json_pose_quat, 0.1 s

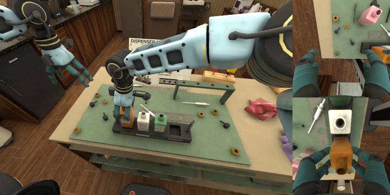R 389 133 159, 0 10 -100, -100 1 0, 44, tips 19 -30 130, 19 30 131, -19 30 131, -19 -30 131. L 443 350 258, 0 0 -100, 0 -100 0, 112, tips 19 66 131, 19 -66 131, -19 -66 131, -19 66 131. Base. Camera 132 13 546, 66 9 -74, 13 -99 0
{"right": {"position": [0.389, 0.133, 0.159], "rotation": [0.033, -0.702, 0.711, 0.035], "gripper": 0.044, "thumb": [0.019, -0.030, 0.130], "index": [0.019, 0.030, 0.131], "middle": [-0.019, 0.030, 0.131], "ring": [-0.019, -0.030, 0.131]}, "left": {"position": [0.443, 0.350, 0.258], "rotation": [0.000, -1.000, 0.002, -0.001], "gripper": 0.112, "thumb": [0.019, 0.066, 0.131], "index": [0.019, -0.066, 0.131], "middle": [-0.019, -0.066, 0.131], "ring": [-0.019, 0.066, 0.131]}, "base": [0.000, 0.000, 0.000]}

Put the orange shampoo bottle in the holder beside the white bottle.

{"right": {"position": [0.390, 0.132, 0.157], "gripper": 0.029, "thumb": [0.019, -0.016, 0.127], "index": [0.019, 0.005, 0.124], "middle": [-0.019, 0.007, 0.124], "ring": [-0.019, -0.005, 0.124]}, "left": {"position": [0.443, 0.351, 0.258]}}
